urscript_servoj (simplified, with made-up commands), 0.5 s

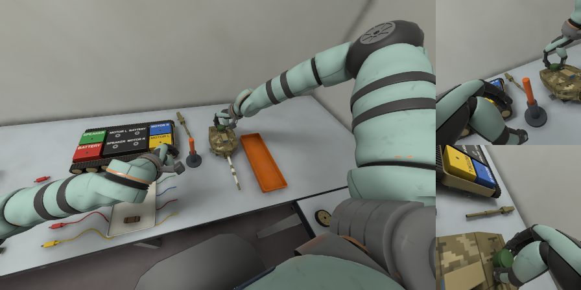R joints 115 64 -134 101 62 -15 68, 567 -241 863, 0 0 -100, 91 42 0, 25, tips 13 21 104, 18 59 106, 3 57 105. L joints 66 37 -61 132 59 -107 139, 420 -27 926, 7 -45 -89, -100 -2 -7, 46, tips 12 -10 104, 18 -69 105, 3 -69 105. Torso joints 209. Base. Head -22 43. Camera 156 -33 1324, 55 -27 -79, -37 -93 6
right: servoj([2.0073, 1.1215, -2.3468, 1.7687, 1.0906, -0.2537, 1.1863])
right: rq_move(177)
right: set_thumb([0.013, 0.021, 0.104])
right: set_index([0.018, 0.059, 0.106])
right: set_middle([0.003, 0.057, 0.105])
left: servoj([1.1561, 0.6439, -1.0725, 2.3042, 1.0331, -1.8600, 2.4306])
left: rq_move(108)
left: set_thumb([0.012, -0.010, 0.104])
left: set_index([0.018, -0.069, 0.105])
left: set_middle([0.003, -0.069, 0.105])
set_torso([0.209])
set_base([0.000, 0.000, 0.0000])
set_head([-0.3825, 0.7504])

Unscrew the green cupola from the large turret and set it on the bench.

right: servoj([2.1159, 1.0101, -2.5742, 1.6880, 0.6202, 0.1121, 1.4077])
right: rq_move(223)
right: set_thumb([0.014, 0.035, 0.100])
right: set_index([0.018, 0.051, 0.103])
right: set_middle([0.003, 0.054, 0.104])
left: servoj([1.1595, 0.6436, -1.0689, 2.3075, 1.0396, -1.8669, 2.4339])
left: rq_move(109)
set_torso([0.208])
